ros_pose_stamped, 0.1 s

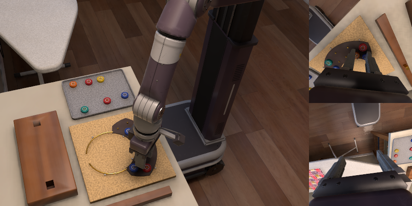R 318 -145 234, 0 0 -100, 0 100 0, 94. L 411 484 53, 1 1 -100, 74 67 1, 32. Base. Camera 639 991 924, -29 -60 -75, -93 36 7
right_pose: {position: {x: 0.3177, y: -0.1447, z: 0.2341}, orientation: {x: 0.000, y: -1.000, z: 0.001, w: 0.001}}
right_gripper: {position: 0.0940}
left_pose: {position: {x: 0.4111, y: 0.4839, z: 0.0528}, orientation: {x: 0.406, y: 0.914, z: 0.004, w: 0.003}}
left_gripper: {position: 0.0325}
base: {forward: 0.0000, left: 0.0000, turn_left: 0.000}

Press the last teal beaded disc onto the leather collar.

right_pose: {position: {x: 0.3183, y: -0.1450, z: 0.2340}, orientation: {x: 0.000, y: -1.000, z: 0.000, w: 0.001}}
left_pose: {position: {x: 0.4300, y: 0.4410, z: 0.0615}, orientation: {x: 0.450, y: 0.893, z: 0.004, w: 0.003}}
base: {forward: 0.0001, left: 0.0000, turn_left: 0.000}
